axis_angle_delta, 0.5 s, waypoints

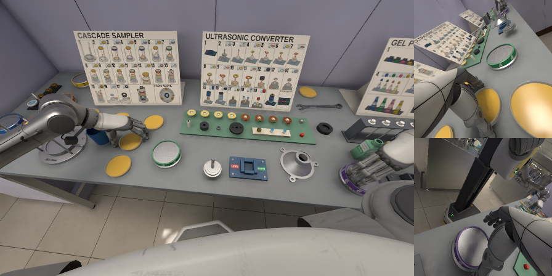R 236 -551 863, 0 0 -100, -26 97 0, 104, tips 8 -16 130, 25 117 132, 7 118 132, -11 118 128. L 518 229 813, 2 -3 -100, -26 96 -3, 103, tips 9 9 133, 25 -110 136, 7 -110 135, -11 -111 132. Base. Camera 123 -13 1315, 58 -9 -81, -16 -99 0

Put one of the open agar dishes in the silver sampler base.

right position: -0.4 0.1 -0.9; thumb: 0.0 0.0 0.0; index: 0.0 0.0 0.0; middle: 0.0 0.0 0.0
left position: 0.0 0.1 0.4; rotation: 0.57 0.73 -0.37 1.4; gripper: 9.5; thumb: 0.1 -0.7 0.0; index: 0.0 0.3 0.0; middle: -0.1 0.5 0.0; ring: 0.0 0.5 0.0
base: 0.0 0.0 0.0
